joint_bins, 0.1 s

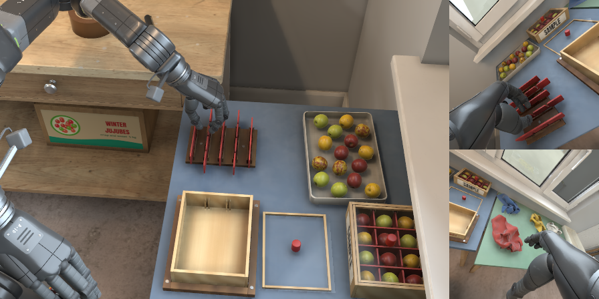R joints 126 32 -82 122 -97 100 -87, 429 -75 267, 0 0 -100, 100 -9 0, 96, tips 15 -12 123, 21 106 124, 4 106 125, -13 107 122, -28 104 102. L joints -50 84 58 123 58 -64 51, 437 447 74, 0 0 -100, -96 -29 0, 12, tips 15 -33 124, 24 -60 125, 7 -60 125, -10 -40 66, -21 -39 60. Torso joints 166. Camera 801 -382 1034, -24 61 -76, 93 36 0

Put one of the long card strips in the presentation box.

128 128 128 128 128 128 128 255 128 128 128 128 128 128 128 128 128 128 128 128 128 128 128 127 128 126 128 126 130 129 32 128 128 128 128 128 128 128 128 128 128 128 128 128 128 128 128
